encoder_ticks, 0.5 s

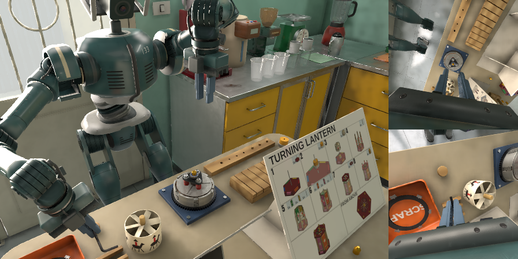R joints 61 49 -46 74 -93 97 -159, 534 -323 903, 1 38 -93, 5 92 38, 4. L joints 127 9 -109 65 -52 96 152, 496 34 1139, 0 1 -100, 98 18 0, 24. Torso joints 349. Base. Camera 1049 -415 1456, -69 52 -51, 60 80 1
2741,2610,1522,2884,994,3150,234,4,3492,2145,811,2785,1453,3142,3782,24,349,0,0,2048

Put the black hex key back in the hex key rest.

2692,2603,1509,2866,976,3091,203,1,3492,2146,811,2785,1453,3142,3782,24,350,0,0,2048
